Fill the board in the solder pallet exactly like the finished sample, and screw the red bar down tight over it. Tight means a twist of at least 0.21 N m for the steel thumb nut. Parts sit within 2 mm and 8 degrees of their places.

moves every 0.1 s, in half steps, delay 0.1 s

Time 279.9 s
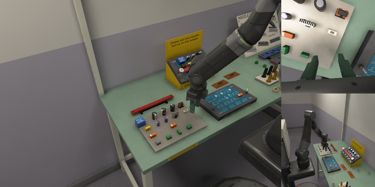C538 R551661420500600501565499576043e591525389

R406516453499548502500
R411522456499544502500
R432534466499530502500
R457540478499514502500
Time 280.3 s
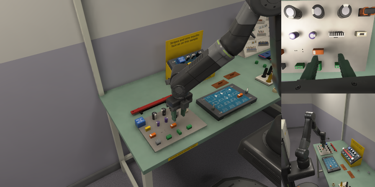C538 R531665411500600500586500550043e579530384

R480528491
hold
hold
R503498499500500500500
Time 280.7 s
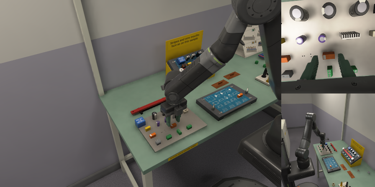C538 R527670409500600500588500548043e572535384

hold
R503502499
R503514499
R503524499
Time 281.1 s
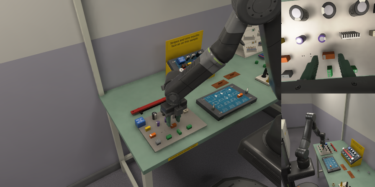C538 R527671409500600500588500547043e572535384

R503526499
R503518499
R503510499
hold
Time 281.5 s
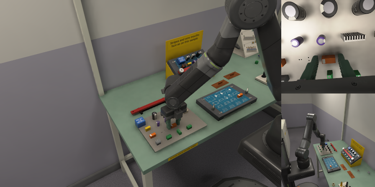C538 R527675409500600500588500547043e568537385

hold
R502498501500500500460
R502498501500500500460
R502498501500500500460
hold
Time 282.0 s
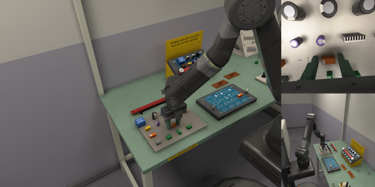C538 R527676409500600500588500547043e568538385

hold
R501498498500500500472
hold
hold
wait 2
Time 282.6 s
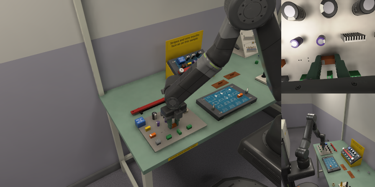C538 R527676409501600500588499547028e568538385

hold
R503488499
R506474502
R520450509
R543434519
R570438533
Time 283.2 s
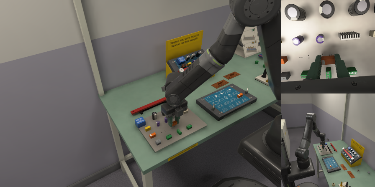C538 R528670410500600500588500548028e572534384

R590454542
R598470547
R601480547
R603488548
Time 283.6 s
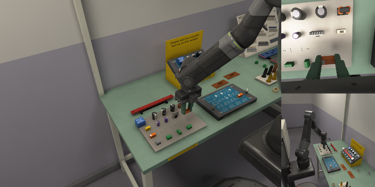C538 R546660418500600500588500547028e589525387

R604492549
R604496549
R603500551
R603502551
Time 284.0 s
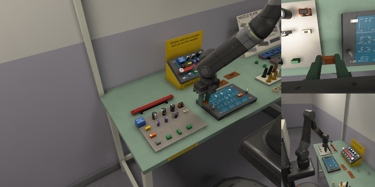C538 R568658428500600500588501548028e601521390

R602504550
R602506550
R603512548
R602520550
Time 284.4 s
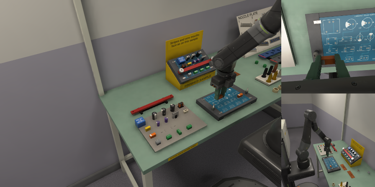C538 R590659438500600499588501547028e609520396

R597530546
R571542534
R544550520
R519534511
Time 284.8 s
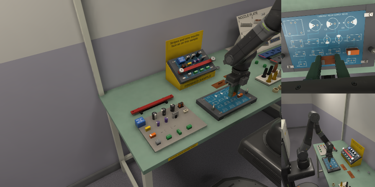C538 R609665447499600500588501547028e613523407

R505512503
R501500498500502500500
hold
hold
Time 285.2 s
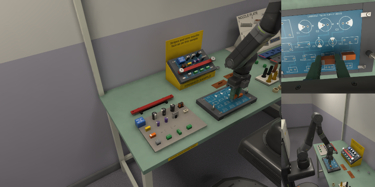C538 R611669448500600500588500547028e611525413

R500502500
R500506500
R500508500
R500508500
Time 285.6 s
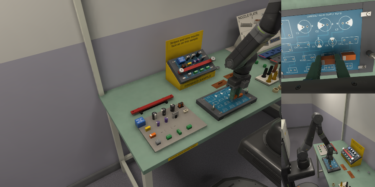C538 R611670449500600500588500547028e611526414

hold
hold
hold
R501504498
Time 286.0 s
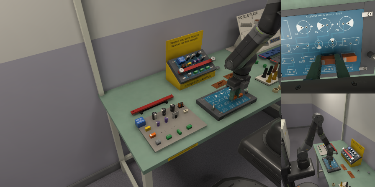C538 R611671449500600500588500547028e611526415

R501506498500500500510
R501504498500500500505
hold
hold
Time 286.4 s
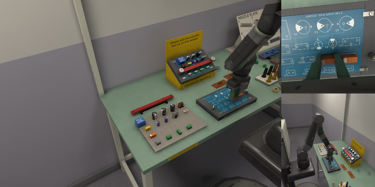C538 R611672449500600500588500547034e610527416

hold
hold
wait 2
R498468499
R493440496500500500510
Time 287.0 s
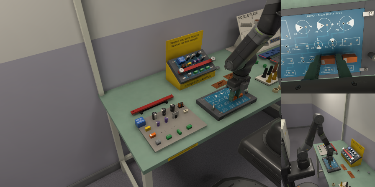C538 R611672449500600500588500547033e610527416

R462444477
R426468459
R406484453
R403492451
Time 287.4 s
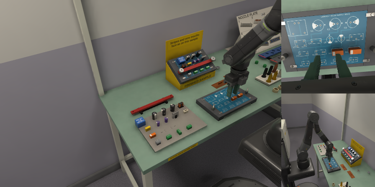C538 R603662445500600500588500547033e612521403

R401496450
R402498448
R402498448
R401498450
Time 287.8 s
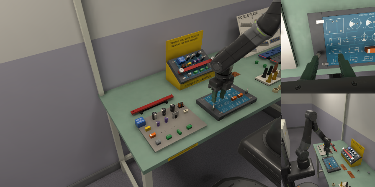C538 R582661435501600500588499547043e604521395

R403500451
R403500451
R401500450
R401500450
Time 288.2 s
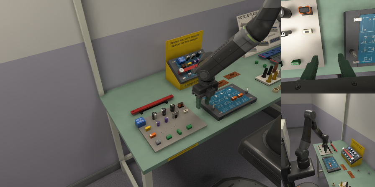C538 R561660424501600500588499547043e595523390

R403502451
R403502451
R403504451
R403506451
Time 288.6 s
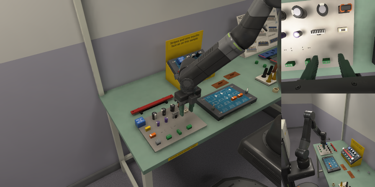C538 R539660414501600500588499547043e585527385

R403508451
R406508450
R407514451
R411522454
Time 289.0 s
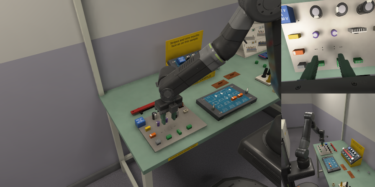C538 R518662404501600500588499547043e573533380

R430532464
R455538477
R481526489
hold
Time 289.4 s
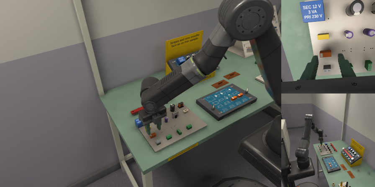C538 R502669396501600500588499547043e562542376

R502498501
hold
hold
hold
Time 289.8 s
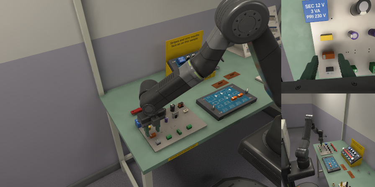C538 R501670396500600500588500547043e561543376

hold
R504498501
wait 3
R500512500
R501524498
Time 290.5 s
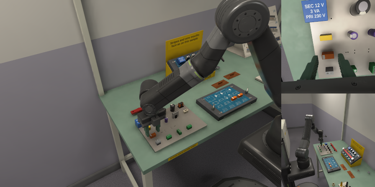C538 R502670396500600500588500547043e561543376

R503526499
R503520499
R502510501
hold
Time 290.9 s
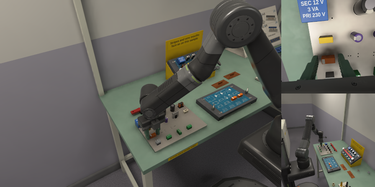C538 R502676396500600500588500547043e558545376

hold
R503498499502498501460
R503498499502498501460
R503498499500500500460
hold
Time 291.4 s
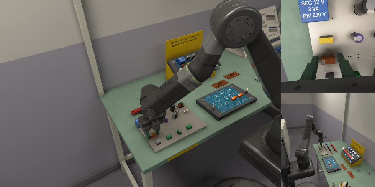C538 R502676396500600500588500548043e558545376

hold
hold
hold
R503498499500500500472
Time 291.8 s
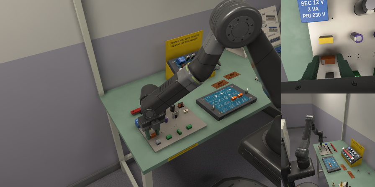C538 R502676396500600500588500547028e558545376

hold
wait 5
R503488499
R504476501
R520452509
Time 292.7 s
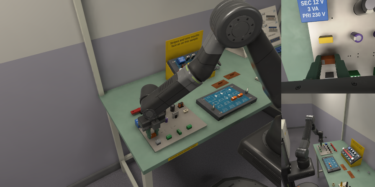C538 R502675396500600500588500547028e558545376

R540436520
R565440532
R584456540
R593470544
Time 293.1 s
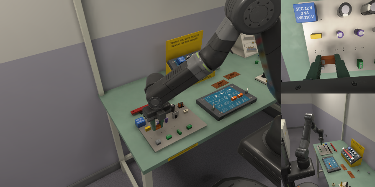C538 R510664400500600500588500547028e568536378

R597478546
R597484546
R598490547
R598494547
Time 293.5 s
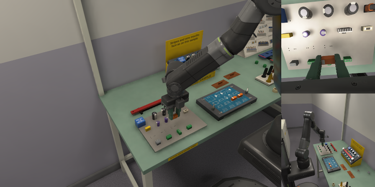C538 R530659409500600500588500547028e582528382

R597494549
R596496548
R598498547
R598498547
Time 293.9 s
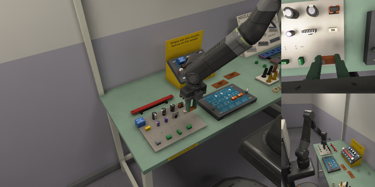C538 R551658419500600500588500547028e593523387

R598498547
R597500549
R597500549
R596502548
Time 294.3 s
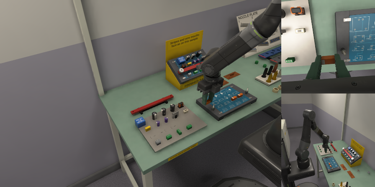C538 R572658429499600500588501547028e603521391

R596508548
R595520545
R587532542
R561546532
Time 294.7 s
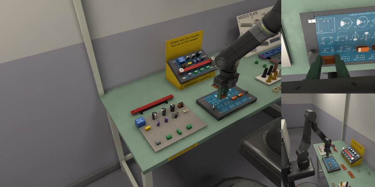C538 R593660439499600500588501547028e610520397

R532554517
R512536508
R503512502
hold
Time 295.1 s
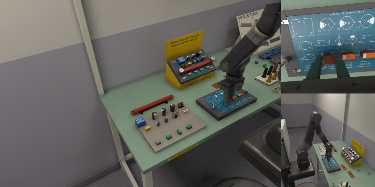C538 R601669444500600500588500547028e606525409

hold
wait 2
R499500497
hold
R498500499
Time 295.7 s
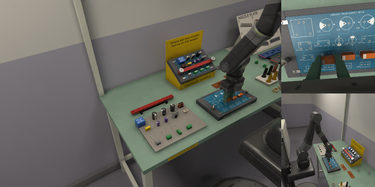C538 R601669443500600500588500547028e606525409

R500500500
hold
hold
R501502498
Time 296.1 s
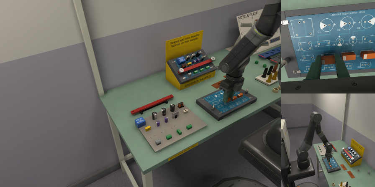C538 R601669443500600500588500547028e606525409

R501506498
R501508498
R501508498
hold
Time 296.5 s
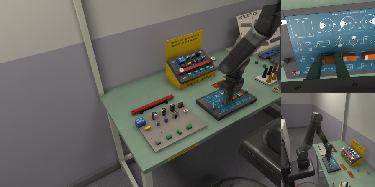C538 R601671443500600500588500547028e605526410

hold
hold
R500502500
R500506500500500500510
R500506500500500500505
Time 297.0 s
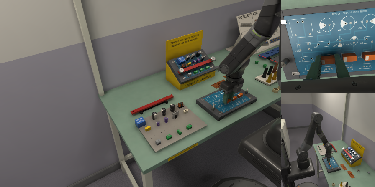C538 R601671443500600500588500547028e605526411

hold
hold
hold
hold
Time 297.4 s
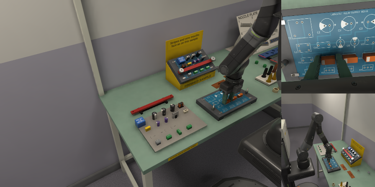C538 R601672443500600500588500547033e604527412

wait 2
R501470498
R495444497
R466444489
R431462484500500500506
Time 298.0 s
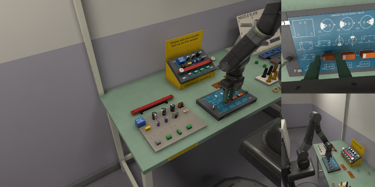C538 R601666443500600500588500547033e608523406

R407478480
R401490479
R401496479
R401500479
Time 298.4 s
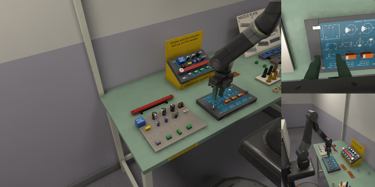C538 R583661440501600500588499547033e604522398

R399502477
R398506479
R401516479
R409526481
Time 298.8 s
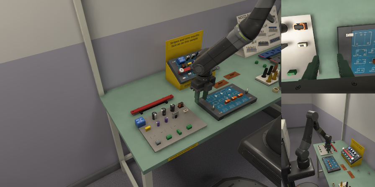C538 R561661436501600500588499547039e593525396

R434538487
R462544491
R486530495
R498510499
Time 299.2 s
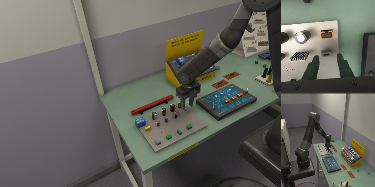C538 R546669433501600500588499547039e581532397

hold
hold
hold
hold
hold
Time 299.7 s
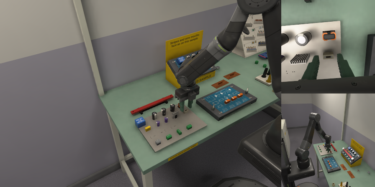C538 R546670433500600500588500547039e580533398

R503498499
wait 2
R503512499
R503526499
R503528499
R503520499
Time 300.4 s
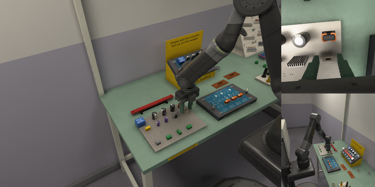C538 R546674433500600500588500547039e578534399

hold
hold
R501498498
R501500498500500500461
hold
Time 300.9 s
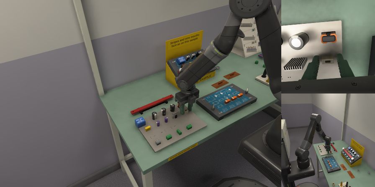C538 R546676432500600500588500547039e576536400

R503498499
hold
hold
hold
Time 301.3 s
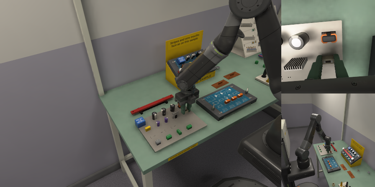C538 R546676432500600500588500547024e576536400

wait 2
R503488499
R503474499
R512448501
R527426504
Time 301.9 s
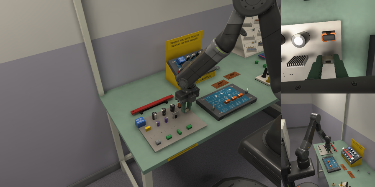C538 R546672432500600500588500547024e577534399

R554426505
R579440508
R594462511500500500500
R602480514
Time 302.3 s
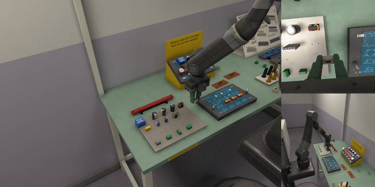C538 R559658434500600500588500547024e593525394

R605496513
R605506513
R599524511
R587540511
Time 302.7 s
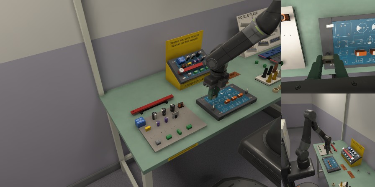C538 R581658436499600500588501547024e606521394

R556554509
R524558504
R506538499
R501514498
